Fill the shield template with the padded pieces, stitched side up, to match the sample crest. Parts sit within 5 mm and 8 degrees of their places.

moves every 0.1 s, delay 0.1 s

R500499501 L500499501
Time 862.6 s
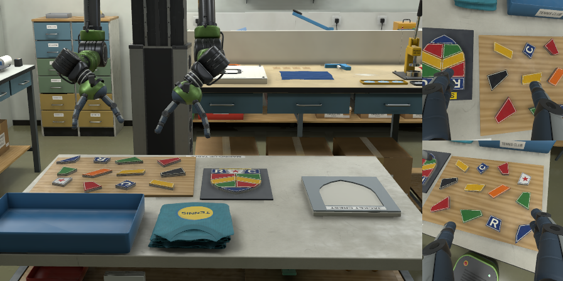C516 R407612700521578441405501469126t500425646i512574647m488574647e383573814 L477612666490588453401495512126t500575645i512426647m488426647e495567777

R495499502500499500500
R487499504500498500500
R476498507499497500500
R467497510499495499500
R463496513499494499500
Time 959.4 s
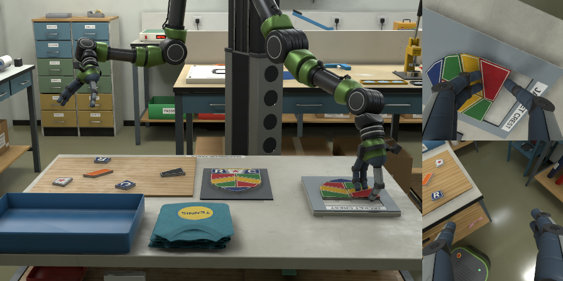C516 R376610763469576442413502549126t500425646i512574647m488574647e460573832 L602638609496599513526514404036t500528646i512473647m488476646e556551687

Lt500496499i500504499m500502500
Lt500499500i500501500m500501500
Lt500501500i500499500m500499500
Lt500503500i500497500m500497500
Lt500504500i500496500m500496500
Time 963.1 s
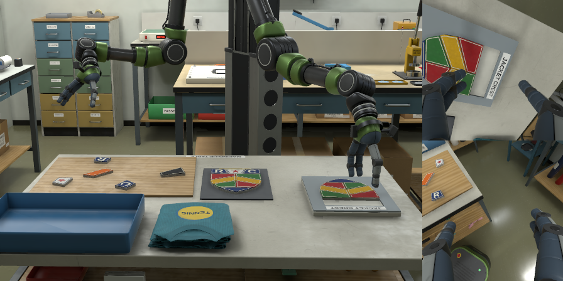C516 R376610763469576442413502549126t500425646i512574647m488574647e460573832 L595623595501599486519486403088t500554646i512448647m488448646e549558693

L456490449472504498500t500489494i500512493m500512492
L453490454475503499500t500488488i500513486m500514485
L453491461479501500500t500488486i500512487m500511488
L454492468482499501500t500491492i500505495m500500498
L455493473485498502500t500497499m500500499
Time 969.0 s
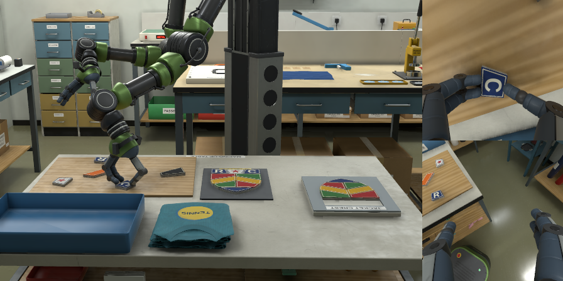C516 R376610763470576442413502549126t500425646i512574647m488574647e460573832 L437643636500600500587500450031t500524629i512476631m488476630e481554699

L501499501
L501494501
L501487499499501500500t500496499
L502475492497503500500
L506466483494506501500
L513461468490509501500
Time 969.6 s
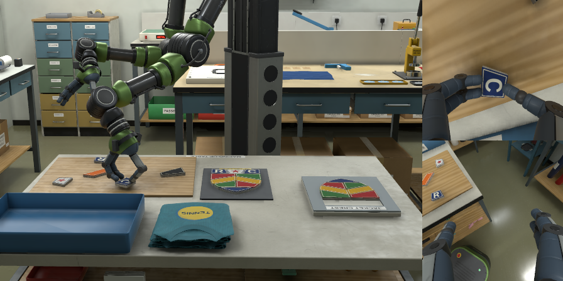C516 R376610763470576442413502549126t500425646i512574647m488574647e460573832 L437640635500600499586500449030t500524629i512477630m488477630e482556701

L521461455487511502500
L529466444485513502500
L535472439484514501500
L539479437483515500500
L541484437483515499500
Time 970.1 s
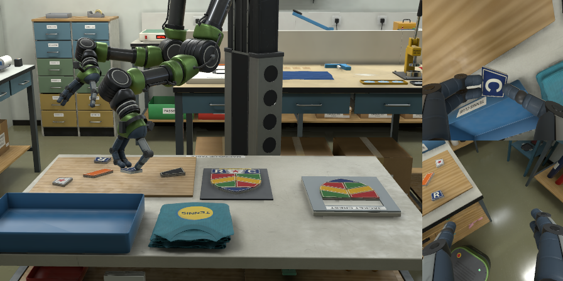C516 R376610763470576442413502549126t500425646i512574647m488574647e460573832 L446625616496598482577491436030t500524629i512477631m488477630e491560702

L543488437483515497500
L546491439483515496500
L549494440483515494500
L552495443483514493500
L554496445483514492500
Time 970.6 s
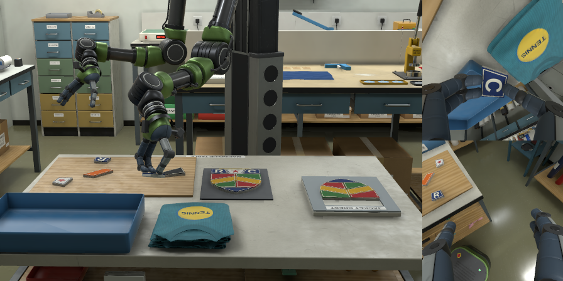C516 R376610763470576442413502549126t500425646i512574647m488574647e460573832 L465620588494592460560471425030t500524629i512477631m488477630e500561698

L557496449484515491500
L560496455485516490500
L561495461487516490500
L558496470489515491500
L555496477491514492500
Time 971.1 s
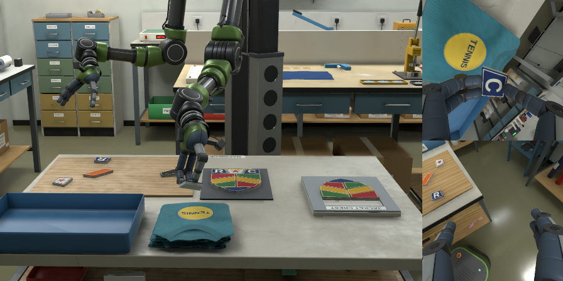C516 R376610763470576442413502549126t500425646i512574647m488574647e460573832 L490618565495581442537448423030t500524629i512477631m488477630e509560692

L550497485494512493500
L547497491496511493500
L544497496498510494500
L541498500499510494500
L533497502500508495500
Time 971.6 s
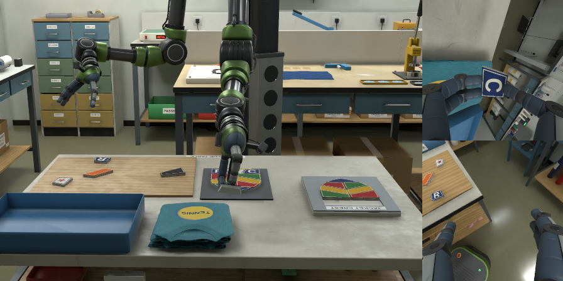C516 R376610763470576442413502549126t500425646i512574647m488574647e460573832 L511617557492577436516438423030t500524629i512477631m488477630e519559689

L524498504501505497500
Re499500500 L517498505501503498500e507501502
L514498505502502498500
L513499505502503498500
L517497505502503497500
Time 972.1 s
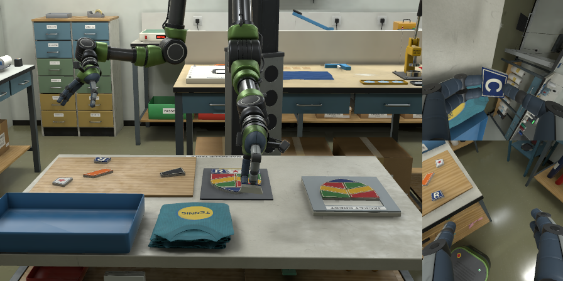C516 R376610763470576442413502549126t500425646i512574647m488574647e460573832 L522617558491578438507438422030t500524629i512477631m488477630e524560690

L525499509504504497500
L532500514505505495500
L538500518507505495500
L539501522509504495500
L540502527512502495500
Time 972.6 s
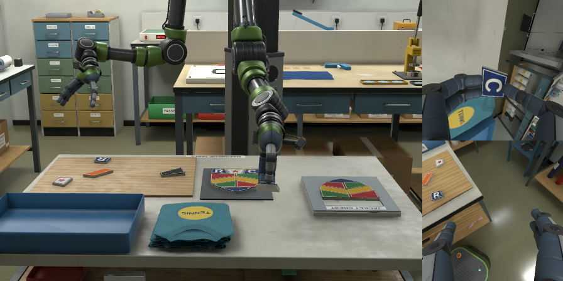C516 R376610763469576442413502549126t500425646i512574647m488574647e460573832 L533617562492582443498443418030t500524629i512477631m488477630e528561692

L541503533515501495500
L543503541518499494500
L542504547520497494500
L538505548521496495500
L531505544519495496500t500495497
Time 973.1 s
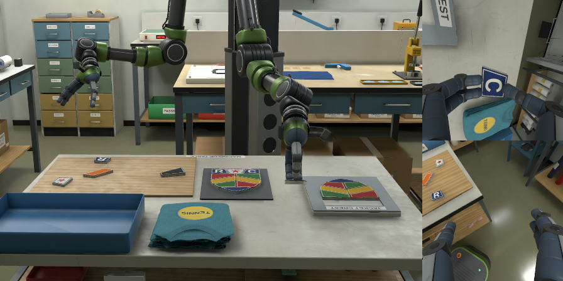C516 R376610763470576442413502549126t500425646i512574647m488574647e460573832 L551619577498593463493463407030t500524629i512477631m488477630e533564698

L524504535516495497500
L516503526511496497500
L509501515507498498500
hold
hold
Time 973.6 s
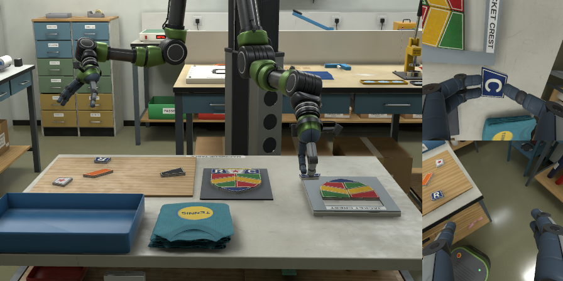C516 R376610763469576442413502549126t500425646i512574647m488574647e460573832 L561622592504599484498484401030t500523628i512476631m488476631e534565701

hold
hold
B495503499
B483510498
B469519496
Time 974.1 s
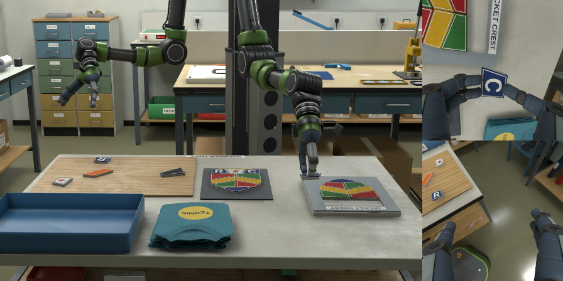C516 R377611763470576442413502549126t500425646i512574647m488574647e460573832 L561621592505599485498485401030t500523628i512476631m488476631e534565701

B461525495
B460525495
B467521496
B480512497
hold
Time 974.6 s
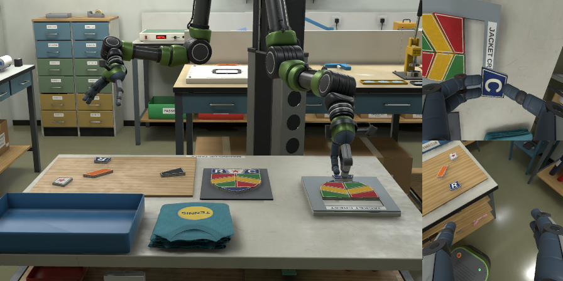C516 R401609764468576443414501551126t500425646i512574647m488574647e482573832 L583622590503599485497485401030t500523628i512476631m488476631e554565700

hold
hold
hold
hold
hold
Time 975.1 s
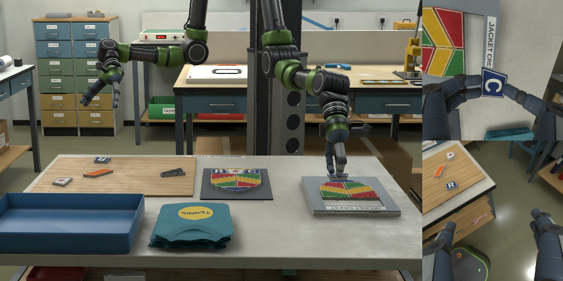C516 R397611765469576443414503551126t500425646i512574647m488574647e483573831 L578621591505599485496485401030t500523628i512476631m488476631e555565699

hold
hold
hold
hold
hold
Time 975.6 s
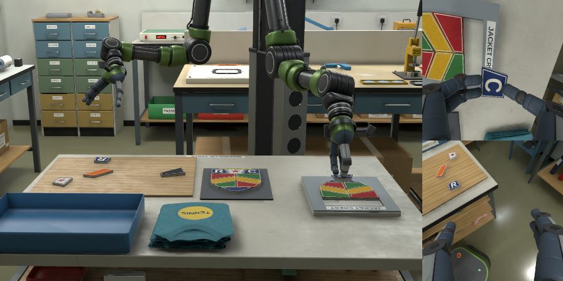C516 R399610764468576443414502551126t500425646i512574647m488574647e483573831 L580622590504599485496485401030t500523628i512476631m488476631e555565699

hold
L501499509501500501500
L498501518503500501500
L496508525507500502500
L495518526511500503500
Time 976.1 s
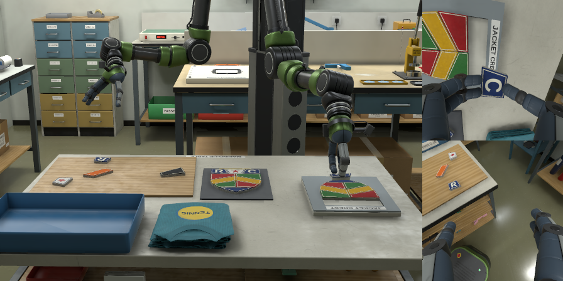C516 R399610764468576443414502551126t500425646i512574647m488574647e484573831 L580622594503599487496487401030t500523628i512476631m488476631e555566701

L496529519511500503500
L498537512509500503500
L500536505
L501529502
L501517501
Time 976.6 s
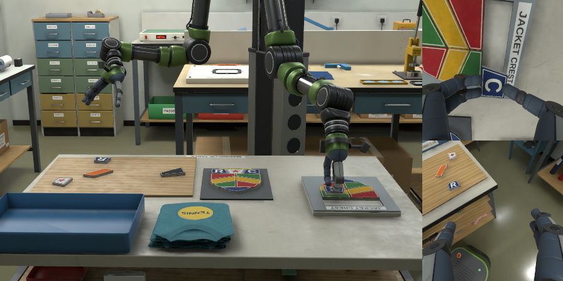C516 R399610764468576443414502551126t500425646i512574647m488574647e483573831 L578635600500600500496500400030t500523628i512476631m488476631e555565700

hold
L500500502t500496499
hold
hold
hold
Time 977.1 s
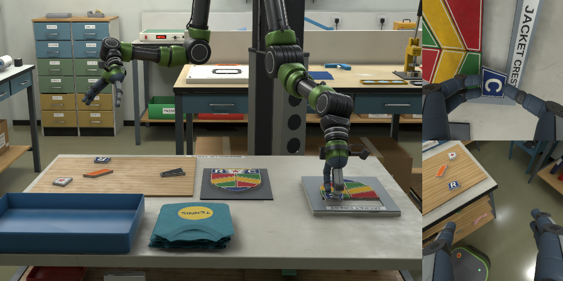C516 R399610765468576443414502551126t500425646i512574647m488574647e483573831 L578638600500600500496500400030t500523629i512477631m488477631e556565699

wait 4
L500499501
L500500501500500499500
L501501501500500498500
L501503501
L501504502500500498500
